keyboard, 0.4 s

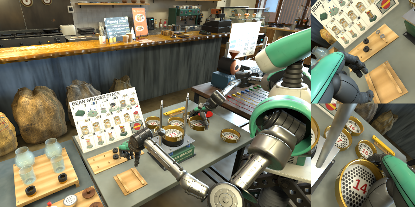R 260 642 1011, 3 100 -3, -55 4 84, 96, tips 15 -16 120, 21 114 118, 4 114 119, -13 112 119, -28 109 99. L -90 636 690, 0 100 -1, 55 0 -83, 37, tips 15 -21 125, 24 -73 126, 6 -73 125, -10 -40 66, -21 -39 59. Base. Camera 790, 1 45 89, 100 -1 0

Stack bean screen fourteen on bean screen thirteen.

R> a52 r73 w29 q7 L> x1
